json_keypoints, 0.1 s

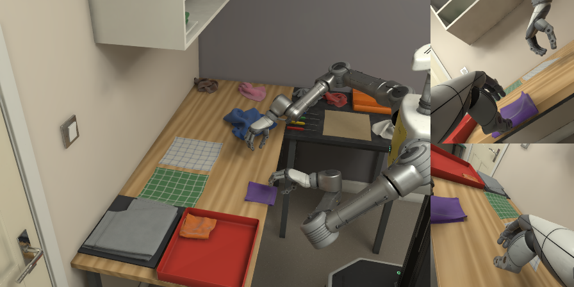R 684 -217 98, 7 5 -100, 81 58 9, 27, tips 15 29 134, 25 72 135, 6 72 135, -11 73 132. L 551 7 53, 65 0 -76, -76 -1 -65, 52, tips 13 -17 134, 25 -85 135, 6 -84 135, -11 -85 132. Base. Camera 438 1518 1195, 21 -82 -53, -97 -25 0
{"right": {"points": [675.0, -223.4, 217.7, 664.6, -231.0, 96.0, 703.1, -203.6, 100.3], "thumb": [14.9, 28.6, 134.2], "index": [24.7, 72.2, 135.3], "middle": [6.4, 72.2, 135.5], "ring": [-11.5, 73.0, 131.7]}, "left": {"points": [472.4, 6.2, 144.4, 523.4, 6.3, 30.1, 577.8, 6.9, 76.8], "thumb": [13.0, -16.7, 134.2], "index": [24.5, -84.8, 135.4], "middle": [6.1, -84.5, 135.2], "ring": [-11.4, -84.8, 131.6]}, "base": [0.0, 0.0, 0.000]}

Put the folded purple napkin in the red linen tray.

{"right": {"points": [675.2, -223.6, 217.5, 664.7, -231.1, 95.9, 703.3, -203.7, 100.2], "thumb": [15.3, 28.6, 134.3], "index": [24.3, 72.9, 135.4], "middle": [6.4, 72.3, 135.5], "ring": [-11.5, 73.0, 131.6]}, "left": {"points": [455.7, 5.9, 120.7, 520.4, 6.6, 13.4, 568.8, 6.9, 66.8], "thumb": [13.2, -16.8, 134.2], "index": [24.6, -84.7, 135.4], "middle": [6.1, -84.4, 135.3], "ring": [-11.3, -84.9, 131.6]}}
